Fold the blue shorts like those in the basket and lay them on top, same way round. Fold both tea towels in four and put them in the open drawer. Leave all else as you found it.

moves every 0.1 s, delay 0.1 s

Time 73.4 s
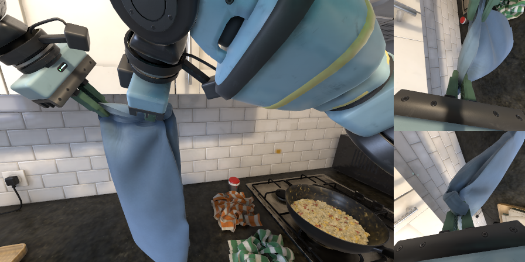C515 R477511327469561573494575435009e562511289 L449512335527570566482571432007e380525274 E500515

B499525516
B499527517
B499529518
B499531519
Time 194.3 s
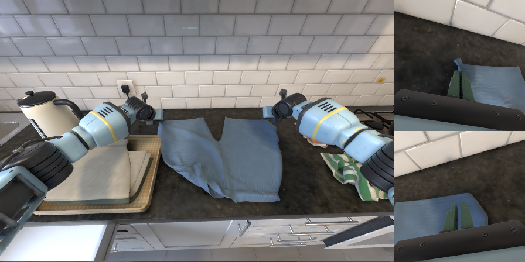C542 R590613399501578563600499499009e608565290 L455617402518575563598486488002e410572299 E500542

R474496481495494499500 L500500500
R469496479495494499500
R466497478495494499500
R463498476494494499503
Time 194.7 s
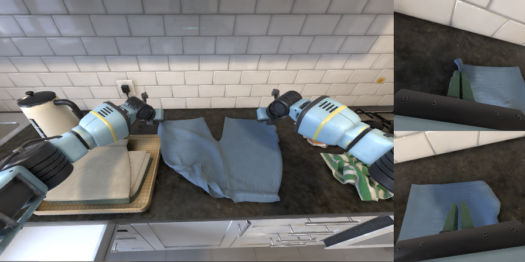C542 R577611390497582557600498508009e610564289 L455617402518575563598486488002e410572299 E500542

R460498475494494499503e497496503
R458497474495495499497e495495504
R456497473495495500500e493497505
R456499473494494500500e490499507
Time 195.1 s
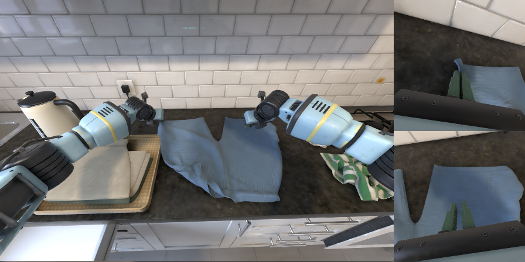C542 R558610379494586550599498516005e608563290 L455617403518575563598486488002e410572299 E500542

R456500473494494499500e487499508
R456498473495494499500e486499509
R457498474495494499500e484499509 Le499496501
R460500474495494499495e483500509
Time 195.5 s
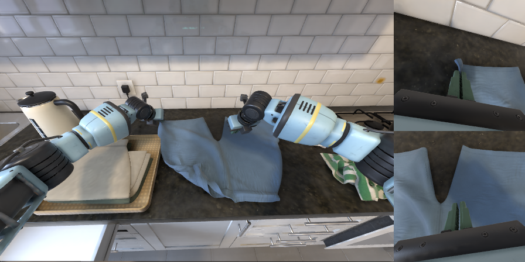C542 R539610368491590542597498526005e602562294 L455618402518576563598486488002e410571299 E500542

R462498475495494499500
R464500476494494499500
R468501478494494499500
R471500479495494499500
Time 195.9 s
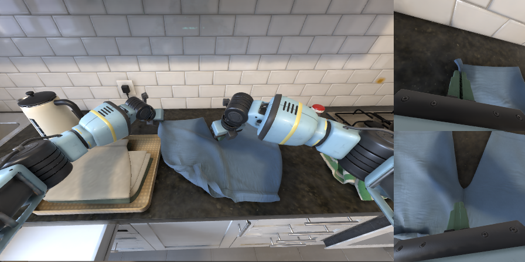C542 R524609358489593534594499534000e595562298 L455618402518575563598486488002e410571299 E500542

R477500481495494499500
R482501483495495500500
R486504486497497500500
R489510488
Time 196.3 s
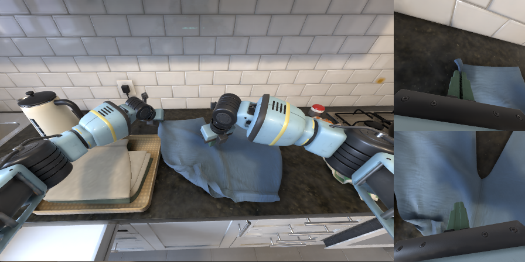C542 R515610350487595528591500541000e590563300 L455618402518575563598486488002e410571299 E500542

R491517489e496506500
R492523490
R493526492
R495526492
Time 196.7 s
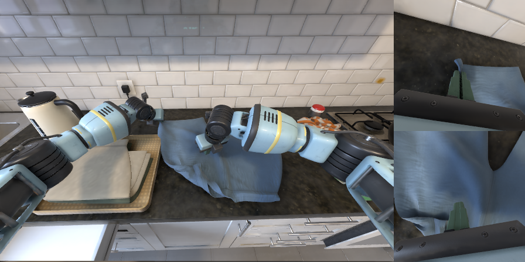C542 R511619346487595528591500541000e588567299 L455618402518575563598486488002e410571299 E500542

R497516496
hold
R500500500
hold
R500498500500500500513
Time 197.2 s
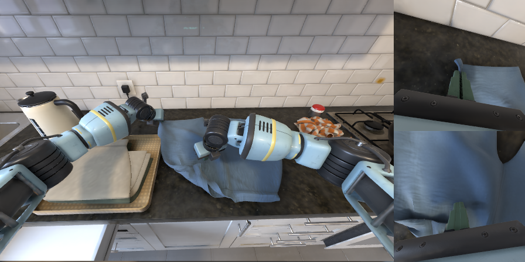C542 R510623345487595528591500541000e588570299 L455618402518575563598486488002e410571299 E500542

R500491499499504499500
R499482498498508499526
R498480496497510499500
R498483494497510499513
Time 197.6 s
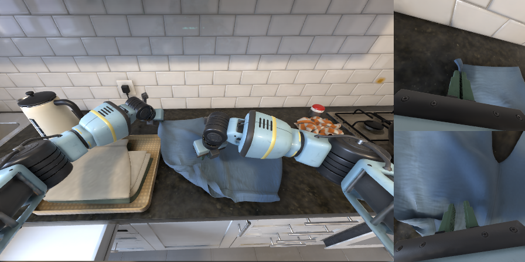C542 R510618344490596527594500534026e586567300 L455618402518575563598486488002e410571299 E500542

R497488493497510499500
R496492492497509499508
R495496489498505499500e495496503
R493498486499502500508e497497502
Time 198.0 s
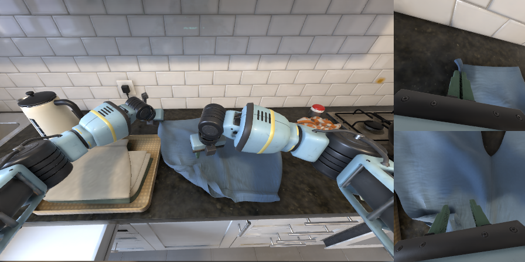C542 R509613341495597524598500520047e583565301 L455618402518575563598486488002e410571299 E500542

R491500482500500500500
R491500481500500500508
R493501484500500500500
R494501489
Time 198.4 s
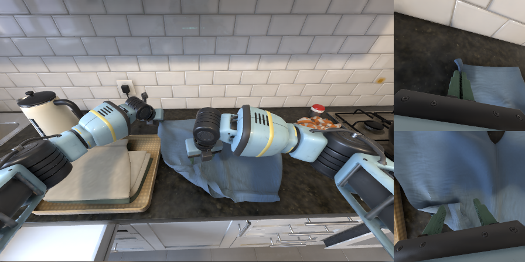C542 R505613333495597524598500519063e582566301 L455617402518575563598486488002e409571299 E500542

R497505494
R499509498
R500514500
R500517500
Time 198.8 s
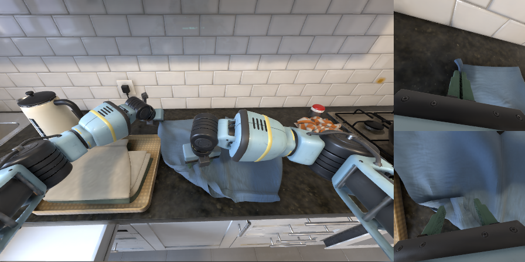C542 R504616331495597524598500520063e581568301 L455618402518575563598486488002e409571299 E500542

R500516500
R500512500
R500506500
hold
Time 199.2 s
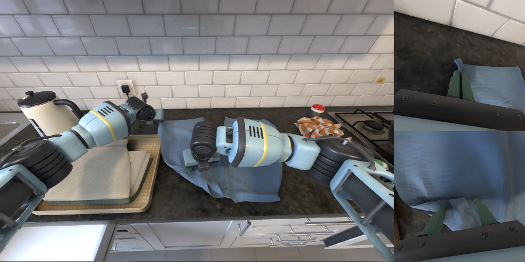C542 R504622331495597524598500520063e581571300 L455618402518575563598486488002e409571299 E500542

hold
R500500500500500500491
hold
hold
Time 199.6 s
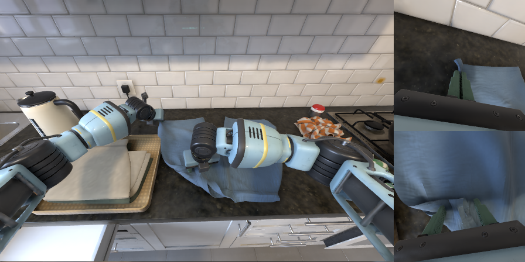C542 R504622331495597524598500520054e581571300 L455618402518575563598486488002e409571299 E500542

hold
R500500500500500500491
R499500500
R498500500500500500491
